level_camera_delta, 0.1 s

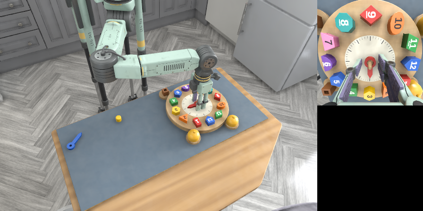R 171 786 703, 0 100 0, 41 0 -91, 43. Base. Camera 838, 0 75 66, 100 0 0

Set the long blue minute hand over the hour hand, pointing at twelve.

R500494500
